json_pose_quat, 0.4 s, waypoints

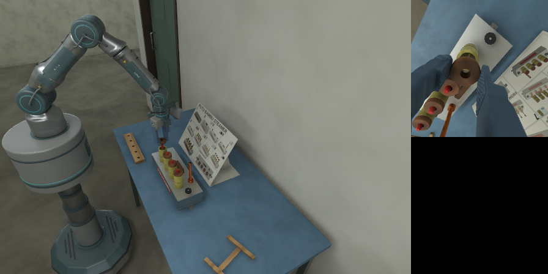R 533 -225 211, 3 1 -100, 94 33 3, 43. Base. Camera 204 -1251 1009, 39 70 -60, 88 -48 1
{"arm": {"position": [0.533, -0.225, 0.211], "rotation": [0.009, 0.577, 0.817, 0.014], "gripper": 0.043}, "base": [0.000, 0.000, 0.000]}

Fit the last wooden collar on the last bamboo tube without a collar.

{"arm": {"position": [0.531, -0.225, 0.203], "rotation": [0.030, 0.576, 0.815, 0.045], "gripper": 0.033}}
